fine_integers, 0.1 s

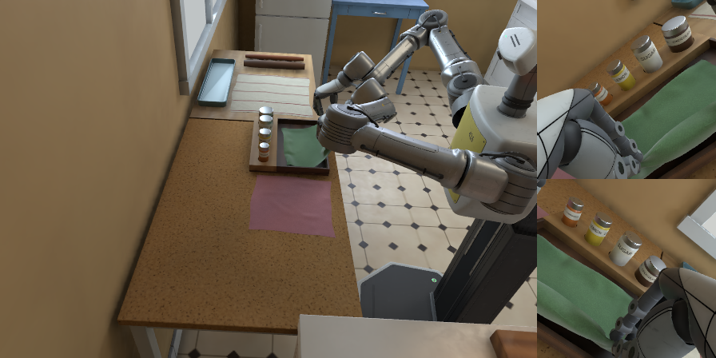R 531 -352 101, 0 0 -100, 98 17 0, 0, tips 17 39 133, 26 51 135, 7 50 135, -11 51 131. L 500 -177 100, 0 0 -100, -99 -17 0, 0, tips 18 -44 133, 25 -51 135, 4 -50 135, -11 -51 131. Base. Camera 509 969 871, 12 -75 -65, -98 -20 5
53104,-35211,10074,-20185,-24051,-8,0,1682,3928,13275,2588,5122,13478,667,5036,13472,-1128,5108,13105,50025,-17656,9989,-24039,20203,37,0,1753,-4391,13322,2533,-5111,13471,373,-5035,13481,-1100,-5052,13136,0,0,0

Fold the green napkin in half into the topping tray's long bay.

55836,-34544,9752,-19914,-24519,-384,10,1952,6450,12180,1987,3426,12662,516,4147,12984,-1127,5110,13087,52488,-17023,9580,-24251,19536,-248,0,2053,-7088,12020,2027,-3489,12663,551,-4209,13059,-1095,-5109,13158,-5,-2,-3
